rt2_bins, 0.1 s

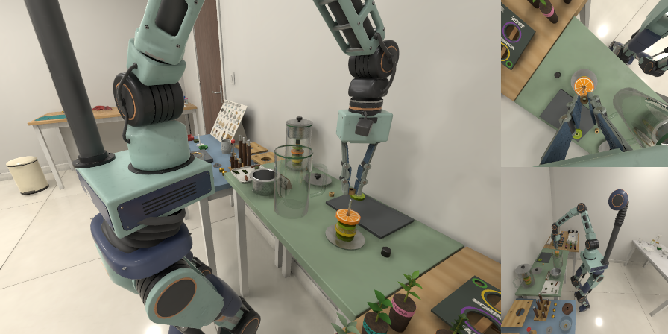R 342 -339 933, 1 -1 -100, -58 81 -1, 17. Base. Camera -177 -501 1205, 65 64 -40, 69 -72 -3

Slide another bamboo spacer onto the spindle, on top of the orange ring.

0 126 126 125 128 128 128 232 128 128 128
